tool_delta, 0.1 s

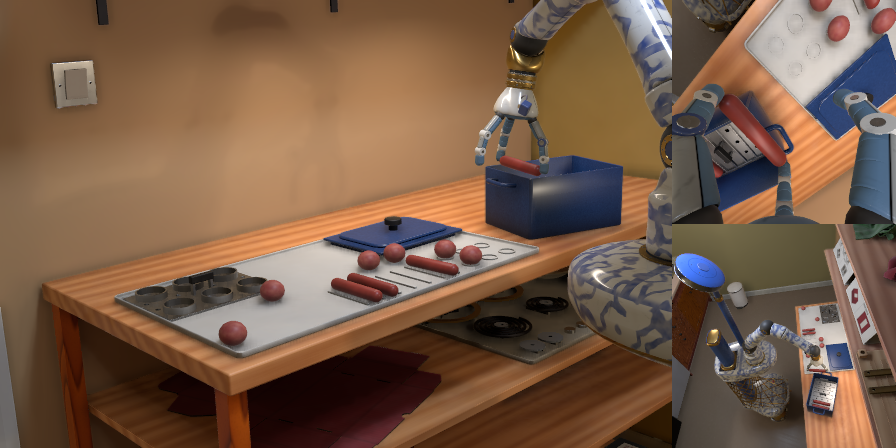R 339 333 1792, -18 98 -4, -84 -13 52, 133, tips 0 -80 146, 59 34 147, -64 38 146. Base. Camera 505, -1 25 97, 100 4 0

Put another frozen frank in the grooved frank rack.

R450490492499499504486t500502500i501501500m503497501 B500500500
